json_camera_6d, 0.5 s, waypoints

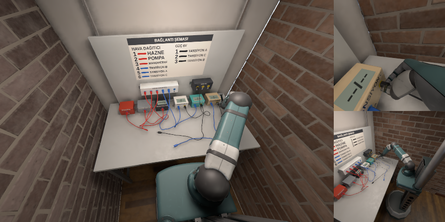R 489 -70 1057, -29 -6 96, 96 4 29, 1, tips 15 36 123, 16 58 125, 6 45 62. Base. Head -7 50. Camera 811, 0 -64 -77
{"arm": {"position": [0.489, -0.070, 1.057], "rotation": [0.058, -0.997, -0.048, 0.956, 0.041, 0.290], "gripper": 0.001, "thumb": [0.015, 0.036, 0.123], "index": [0.016, 0.058, 0.125], "middle": [0.006, 0.045, 0.062]}, "base": [0.000, 0.000, 0.000], "head": [-0.119, 0.874]}

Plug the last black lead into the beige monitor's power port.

{"arm": {"position": [0.491, -0.069, 1.058], "rotation": [0.052, -0.997, -0.049, 0.958, 0.036, 0.283], "gripper": 0.000, "thumb": [0.019, 0.067, 0.107], "index": [0.023, 0.023, 0.106], "middle": [0.006, 0.045, 0.062]}, "base": [0.000, 0.000, 0.000], "head": [-0.119, 0.875]}
